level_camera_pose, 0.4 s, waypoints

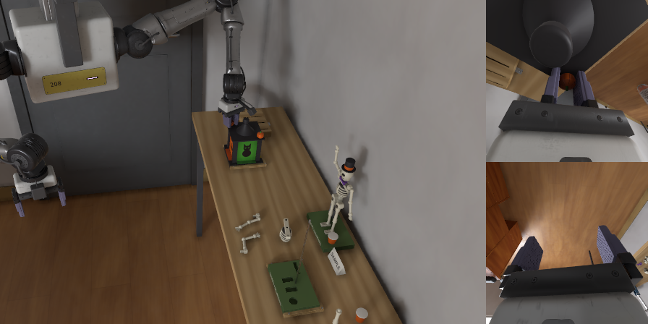R -478 899 915, 0 100 0, 89 0 46, 94. L 23 1025 1558, 0 100 0, -76 0 -65, 26. Base. Camera 1166, 4 62 79, 100 -7 0
R380725479500600500589500546094 L506756639500600500424500435026 B500500500

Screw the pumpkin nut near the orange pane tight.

L506756639500600500423500436036
